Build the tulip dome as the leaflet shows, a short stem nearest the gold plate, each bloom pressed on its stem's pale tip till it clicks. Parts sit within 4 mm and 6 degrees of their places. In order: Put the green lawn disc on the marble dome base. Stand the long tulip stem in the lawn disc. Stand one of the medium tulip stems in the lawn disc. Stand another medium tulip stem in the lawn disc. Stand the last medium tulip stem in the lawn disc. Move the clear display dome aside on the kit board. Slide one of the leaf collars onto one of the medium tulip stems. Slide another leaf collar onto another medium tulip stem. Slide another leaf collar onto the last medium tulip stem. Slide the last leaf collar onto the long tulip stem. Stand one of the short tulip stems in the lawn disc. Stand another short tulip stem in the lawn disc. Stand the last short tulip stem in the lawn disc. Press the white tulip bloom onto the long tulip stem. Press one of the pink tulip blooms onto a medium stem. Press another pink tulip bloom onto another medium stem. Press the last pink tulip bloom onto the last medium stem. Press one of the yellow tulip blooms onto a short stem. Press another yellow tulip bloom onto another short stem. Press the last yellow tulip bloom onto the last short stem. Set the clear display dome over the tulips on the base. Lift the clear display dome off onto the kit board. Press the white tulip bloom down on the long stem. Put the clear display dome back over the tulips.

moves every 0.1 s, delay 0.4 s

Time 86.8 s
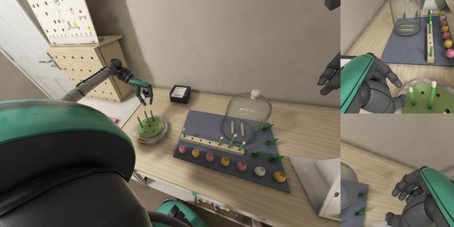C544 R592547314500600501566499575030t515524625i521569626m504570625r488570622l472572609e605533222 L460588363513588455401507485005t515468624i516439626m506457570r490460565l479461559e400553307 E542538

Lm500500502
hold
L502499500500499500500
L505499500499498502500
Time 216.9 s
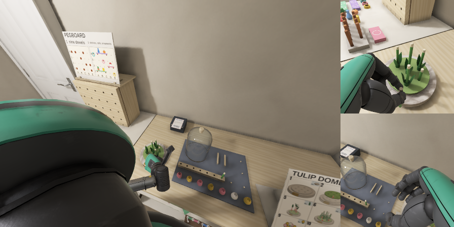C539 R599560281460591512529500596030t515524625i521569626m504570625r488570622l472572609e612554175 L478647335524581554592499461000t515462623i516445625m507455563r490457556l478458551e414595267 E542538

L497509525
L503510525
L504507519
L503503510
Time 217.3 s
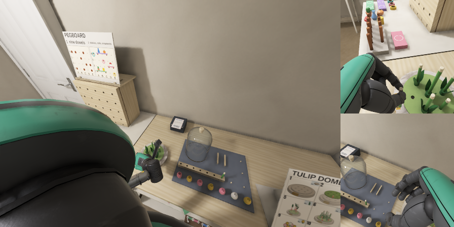C539 R599560281460591512529500596030t515524625i521569626m504570625r488570622l472572609e612554175 L465648340513581557598500479000t515462623i516445625m507455563r490457556l478458551e417597259 E542538

hold
hold
hold
L499500500
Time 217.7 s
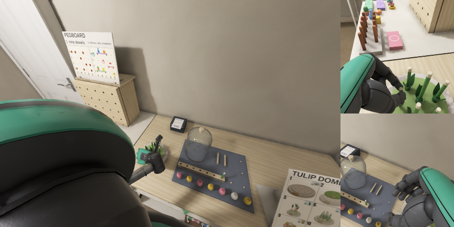C539 R599560281460591512529500596030t515524625i521569626m504570625r488570622l472572609e611554175 L466651347512581557598500480000t515462623i516445625m507455563r490457556l478458551e421600262 E542538

L498501501
L497501502
L496501503
L497501502
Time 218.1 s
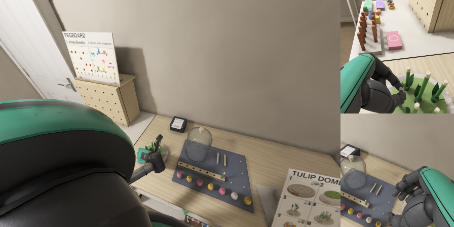C539 R599560281460591512529500596030t515524625i521569626m504570625r488570622l472572609e611554175 L466651348512581558598500480000t515462623i516445625m507455563r490457556l478458551e421600263 E542538

L498502501
L499503500
L500503500
L500503500
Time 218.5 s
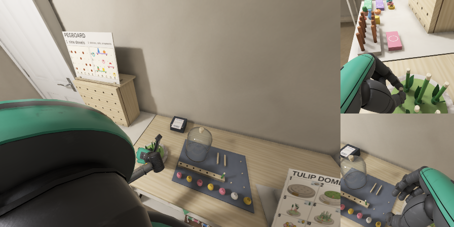C539 R599560281460591512529500596030t515524625i521569626m504570625r488570622l472572609e612554175 L465652348512581558598500480000t515462623i516445625m507455563r490457556l478458551e420600263 E542538

L500503500
L500503500
L501503500
L501504499501500501500
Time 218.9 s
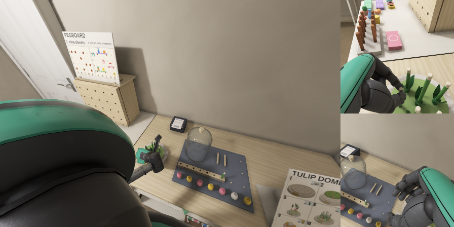C539 R599560281460591512529500596030t515524625i521569626m504570625r488570622l472572609e611554175 L465653348512581558598500480000t515462623i516445625m507455563r490457556l478458551e420600263 E542538

L499500500500500501500
hold
hold
hold
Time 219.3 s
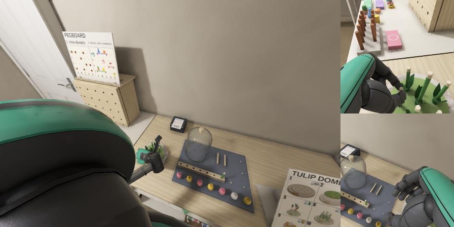C539 R599560281460591512529500596030t515524625i521569626m504570625r488570622l472572609e611554175 L465654349512580558598501480000t516462623i516445625m507455563r490457556l478458551e421600263 E542538

hold
Lt501488496r500499500
L500498500
L499496500
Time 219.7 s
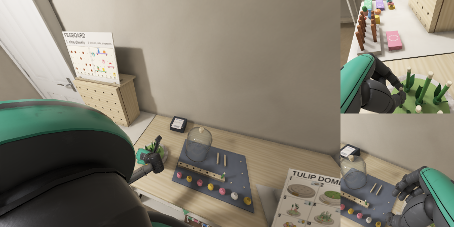C539 R599560281460591512529500596030t515524625i521569626m504570625r488570622l472572609e612554175 L465654348511581558598501480000t516462623i516445625m507455563r490457556l478458551e421600262 E542538

L499495500
L500495500
L500497500
L500500500
L500503500
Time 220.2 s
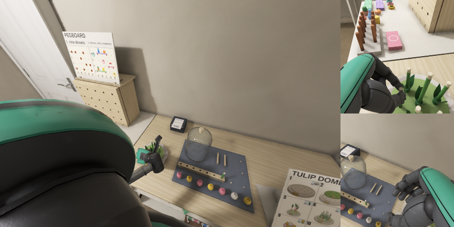C539 R599560281460591512529500596030t515524625i521569626m504570625r488570622l472572609e611554175 L464653349511581558598501480000t515463624i516445625m507455563r490457556l478458551e420600262 E542538

L500503500
L500504500
L500500500
L500499500
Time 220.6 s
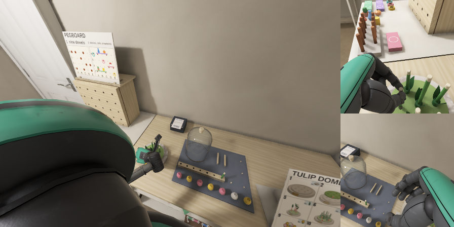C539 R599560281460591512529500596030t515524625i521569626m504570625r488570622l472572609e611554175 L464652349511581558598501480000t515463624i516445625m507455563r490457556l478458551e420600263 E542538

hold
hold
hold
hold
